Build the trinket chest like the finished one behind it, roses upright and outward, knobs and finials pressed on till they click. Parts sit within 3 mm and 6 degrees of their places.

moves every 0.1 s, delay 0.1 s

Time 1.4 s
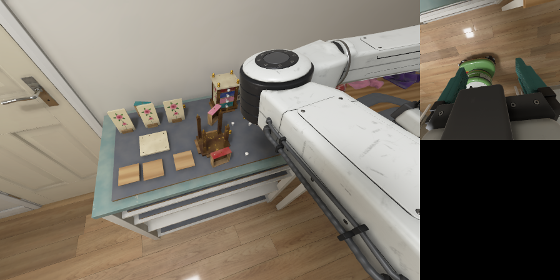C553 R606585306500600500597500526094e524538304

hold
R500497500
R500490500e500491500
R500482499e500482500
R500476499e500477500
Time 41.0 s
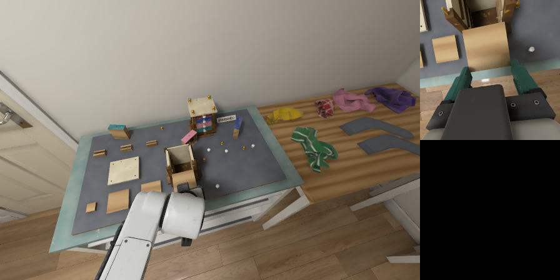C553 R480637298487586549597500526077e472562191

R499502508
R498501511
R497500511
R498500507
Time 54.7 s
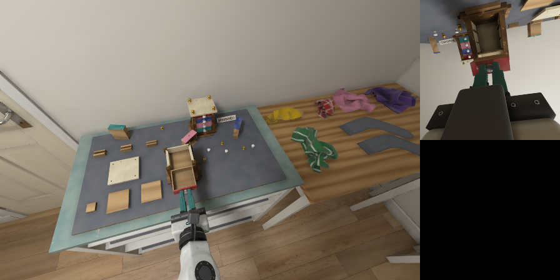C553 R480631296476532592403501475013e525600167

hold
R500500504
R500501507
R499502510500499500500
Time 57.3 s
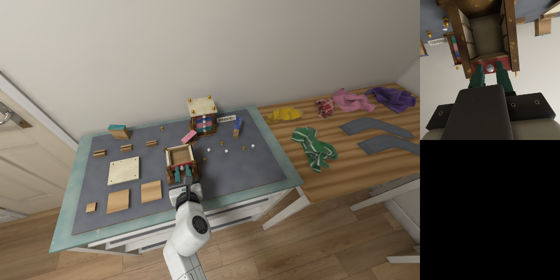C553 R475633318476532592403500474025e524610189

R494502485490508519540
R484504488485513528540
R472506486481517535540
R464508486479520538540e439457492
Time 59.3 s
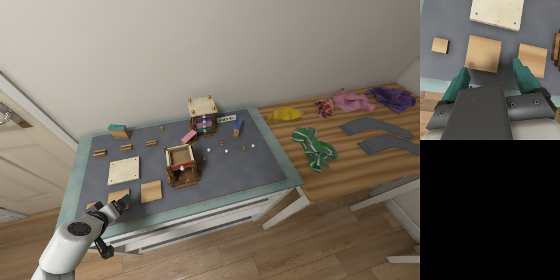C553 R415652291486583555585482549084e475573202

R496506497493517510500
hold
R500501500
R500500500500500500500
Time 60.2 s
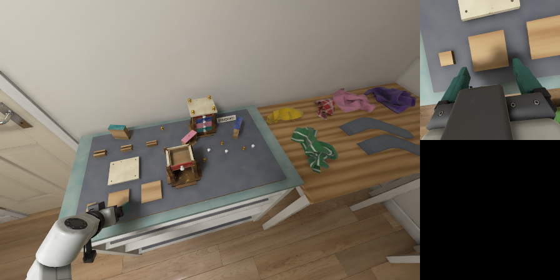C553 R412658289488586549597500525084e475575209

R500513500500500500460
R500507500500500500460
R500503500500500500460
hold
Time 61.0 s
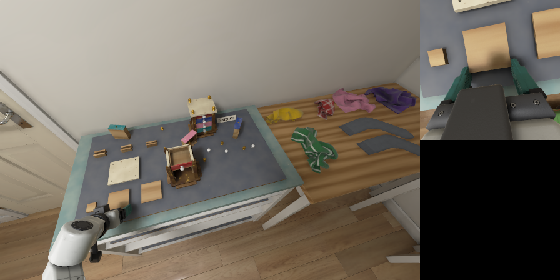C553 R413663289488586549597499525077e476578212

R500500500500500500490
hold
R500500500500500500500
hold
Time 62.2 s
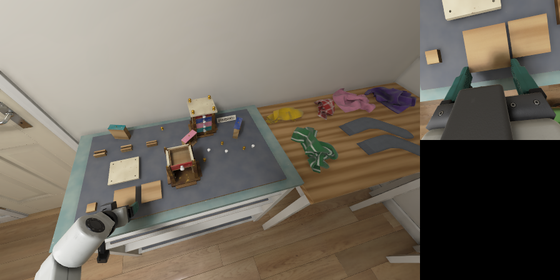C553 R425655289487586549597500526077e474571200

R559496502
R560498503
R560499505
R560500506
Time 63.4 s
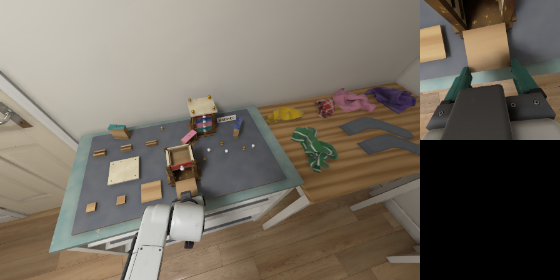C553 R480654298487586549597500526077e479575191

hold
R499501505
R498502510500499500500
R498502512
R498501511
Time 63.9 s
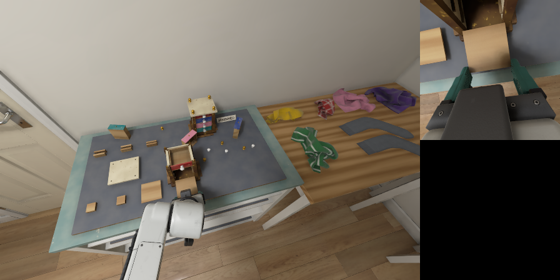C553 R479654300487586549597500526077e479576193

R498500507
hold
hold
hold
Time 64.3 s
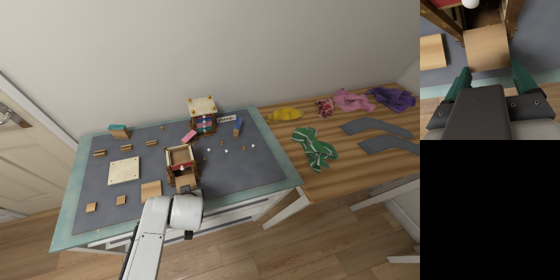C553 R479655303487586549596500526077e478576196

R498500509
R495500519
R494500526e494499527
R494499526
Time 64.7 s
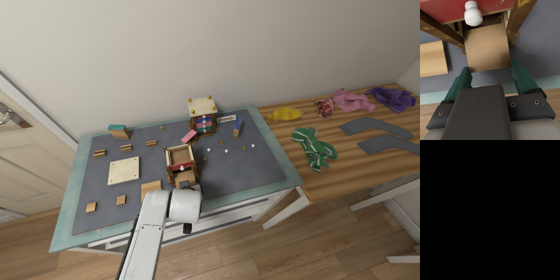C553 R477655310487587548596500526077e477577203

R495501520
R496502513500500500510
R498501507500500500509
R500500502
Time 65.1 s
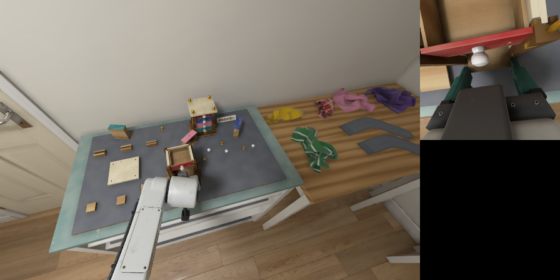C553 R475655316487587548596500526077e476577209

R501500500
R500500499501500500500
R501502495504500501500
R502503491508500502500
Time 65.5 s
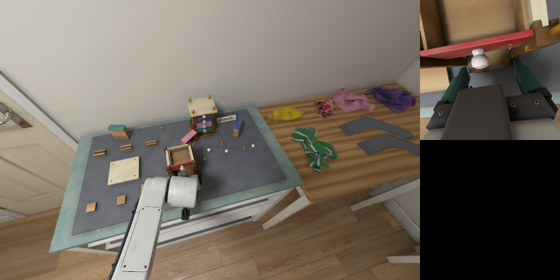C553 R475655316487586549596500526086e476577209

R503503489510500503500
R503503489510500503470
hold
hold
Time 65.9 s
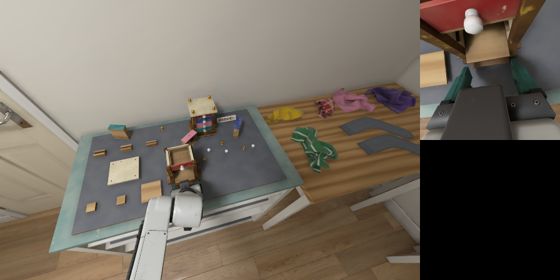C553 R476657311484578560596500526068e482582198

R500500500
R500500499500500500500
hold
R500500502
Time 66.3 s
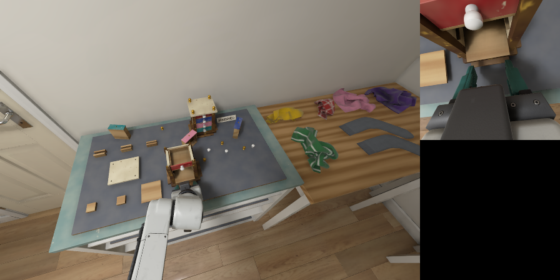C553 R476657311484578561597500526056e482582198

R498500510
R496500517
R496499518
R496499514
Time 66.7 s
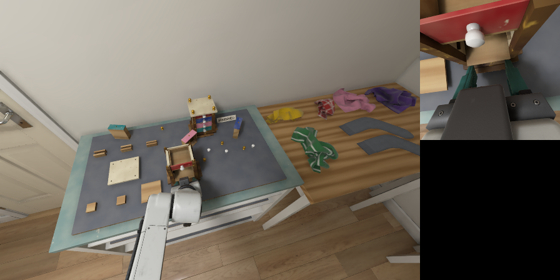C553 R475657316484578560597500526056e481582202

R498499508
R499500503
hold
hold
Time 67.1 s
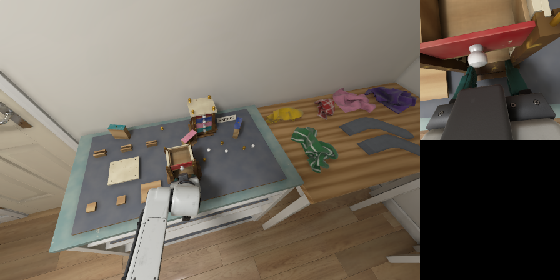C553 R474657319484578560597500526056e480582206

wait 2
R502499492
R504499485
R505499482
R503500482500500500529
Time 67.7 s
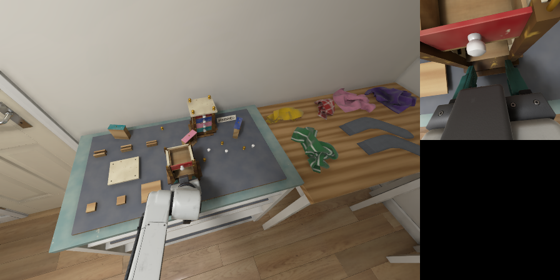C553 R475657316484578561597500526056e481582202

R493499481498500499500
R480497481495500499500
R462496481492501498500e475464505
R448494483491501497500e472458512
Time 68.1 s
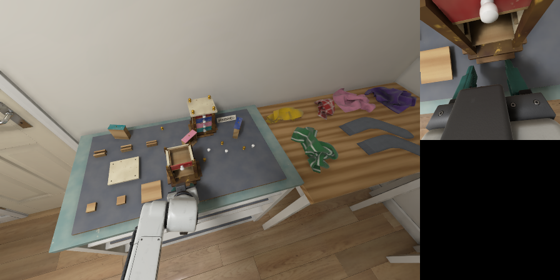C553 R471656307485581557597500526058e476574198

R442493485492500498500e479465512
R448496486495500499500e490481507
R461501489e497495503
R473504492e501503500
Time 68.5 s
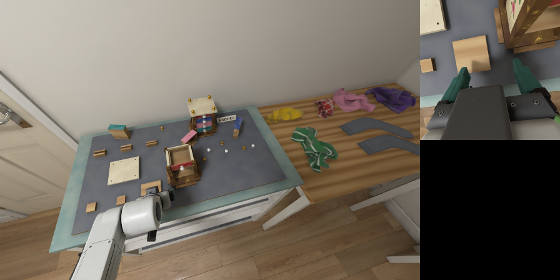C553 R448655300487586549597500526085e471565201

R487503496500500500500e502504500
Re501502500
hold
hold
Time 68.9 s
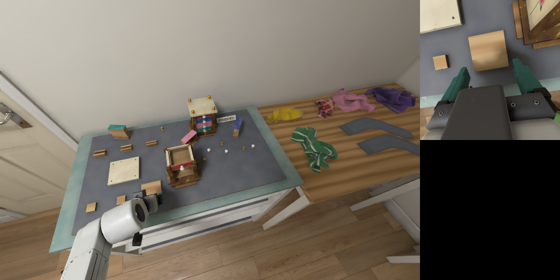C553 R443656299487587548597500525085e471566201

hold
R500509500
R501518500500499500500
R501519500
R500514500500500500460
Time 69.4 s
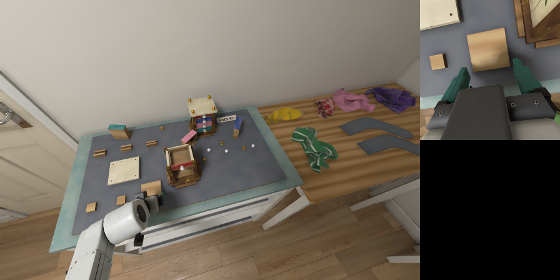C553 R443661299487587548596500526085e473570202

R500507500500500500460
R501502500500500500460
hold
hold
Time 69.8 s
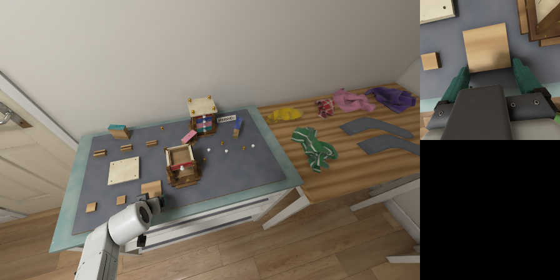C553 R443663299487587548597500526085e474571203

R500500500500500500490
R500500500500500500490
R500500500500500500490
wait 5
R501490500
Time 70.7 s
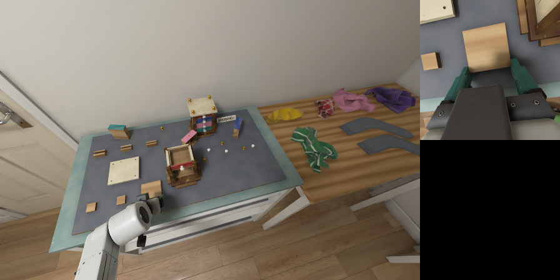C553 R443663299487586548597500526077e474571203

R502479499
R509474492e492478485
R520475485
R534476478
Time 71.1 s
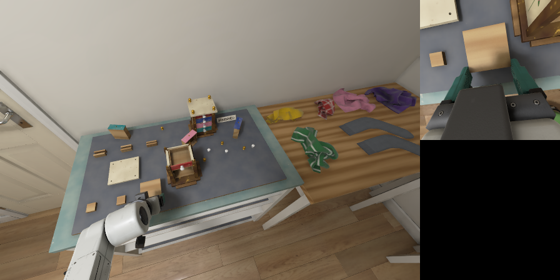C553 R446655297487587548596500526077e472566199

R547479475
R556483480
R559487490
R552493506
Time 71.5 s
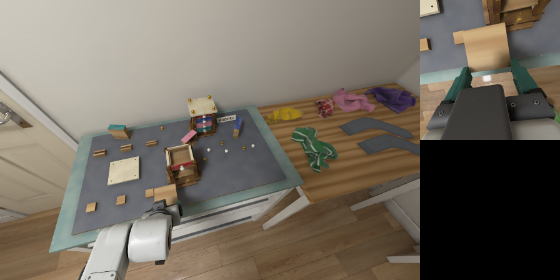C553 R466647288487586549596500526077e473560186

R539496520
R523499525
R509500521
R501500512
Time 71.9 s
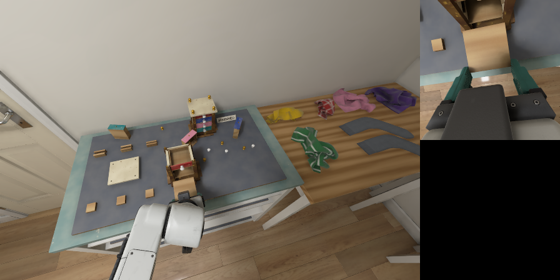C553 R480645296487587548596500526077e475568190

hold
hold
hold
R499501505
R498501511
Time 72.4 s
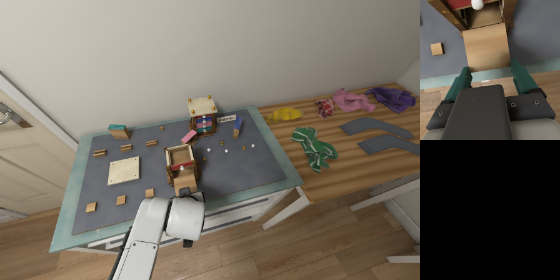C553 R480645298487587548597500526077e475569192

R498501513
R497500511
R498500507
hold
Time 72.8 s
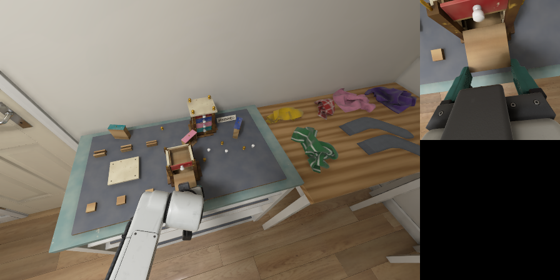C553 R479646302487587548597500526077e474569196

hold
hold
R498499509
R495499520
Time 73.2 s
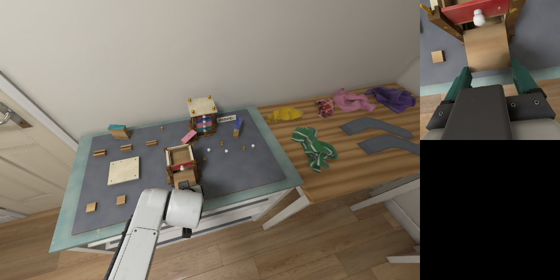C553 R478646303487587548597500526077e474569196

R494500526
R493500526
R494501520
R496502513500500500510
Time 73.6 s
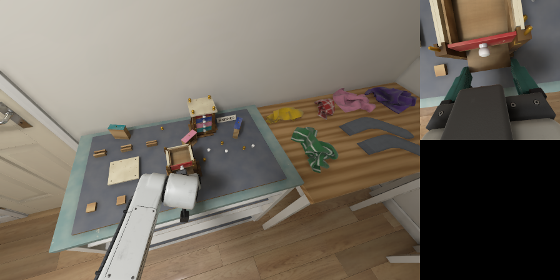C553 R476646314487587548597500526077e473570206

R498501506500500500509
hold
hold
R501500499
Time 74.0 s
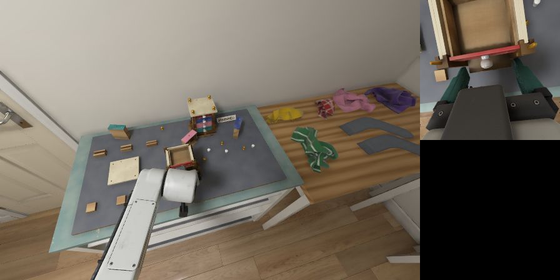C553 R475647316487587548597500526087e472571209

R502501495e499498496
R502502490e500498492
R502503488e501500489
R503503489500500500470e502501490
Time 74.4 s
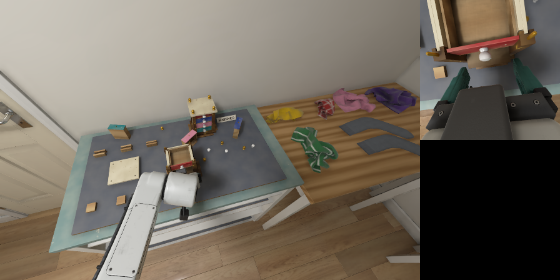C553 R476648313487587548597500526086e473570206

R503502493
hold
hold
hold
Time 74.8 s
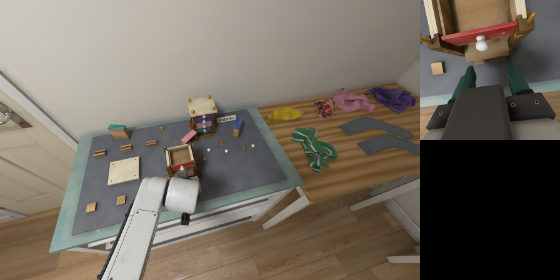C553 R476648311487587548597500526056e473571205

hold
R499499502
R497500509
R495500517
R496500519
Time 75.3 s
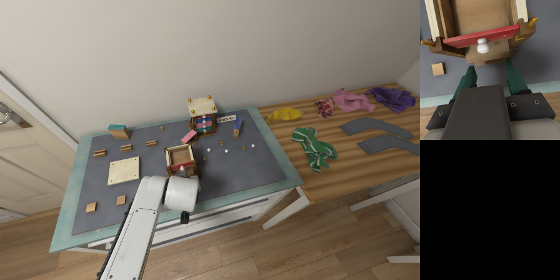C553 R476648313487587548596500526056e473571206

R497499514
R498499508
hold
hold
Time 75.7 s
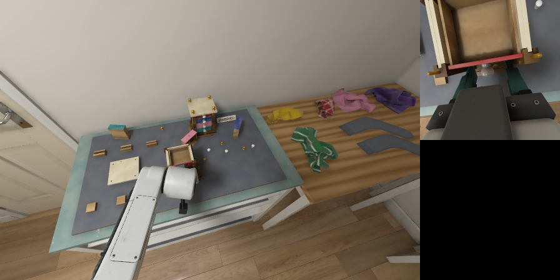C553 R474648319487587548597500526056e472571212

hold
R502500492
R504500485
R505500481
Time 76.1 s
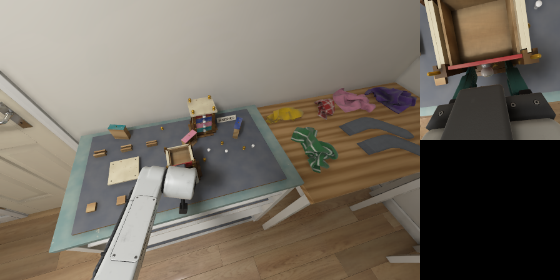C553 R475648317487587548597500526056e473571209

R505500481
R506500476e502497478
R508500470e503496472
R509499463e506496465
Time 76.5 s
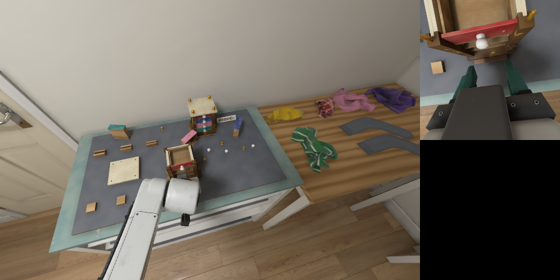C553 R477648307487587548597500526056e474571199

R511499458500500500500e508495460
R510500463
R508500473
R504500486
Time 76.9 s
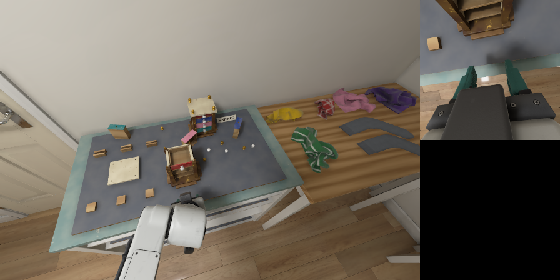C553 R481648292487587548596500526056e478569185

hold
hold
hold
hold
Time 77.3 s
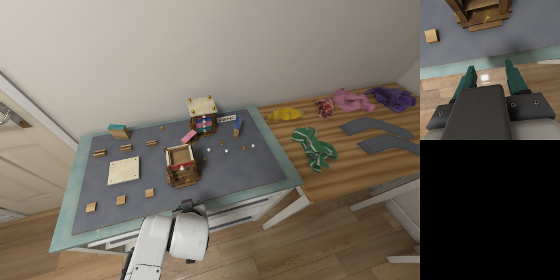C553 R482648289487587548597500526056e478568184

B504494500
B510484500
R501500501 B517473499
B522464499
